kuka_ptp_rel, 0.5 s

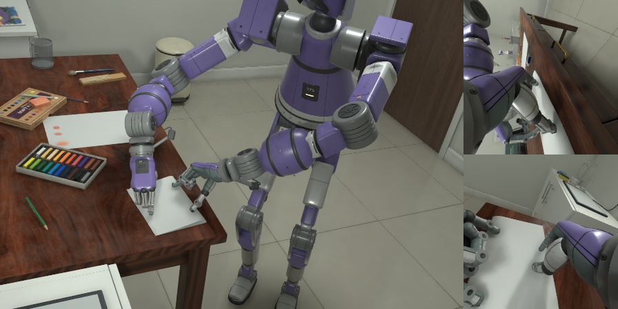R joints 56 47 -30 84 68 -56 -13, 557 -273 15, -6 13 -99, 90 44 0, 18, tips 15 24 124, 15 69 125, 6 44 75, -10 40 66. L joints 107 2 -121 77 -19 4 41, 477 -212 18, 55 -44 -71, 62 78 -1, 68, tips 17 8 123, 15 -106 123, 6 -44 74, -10 -40 66. Torso joints 396. Camera 1600 241 941, -81 -24 -53, -36 92 13

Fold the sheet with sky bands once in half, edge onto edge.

R: GRIP(19.9)
R: SET_index({index_x 0.1, index_y 1.0, index_z -0.5})
L: PTP_REL {A1 -1.06, A2 0.51, A3 0.07, A4 0.39, A5 -0.49, A6 -0.55, A7 -0.66}
L: GRIP(69.5)
L: SET_index({index_x 0.5, index_y 0.2, index_z -0.1})
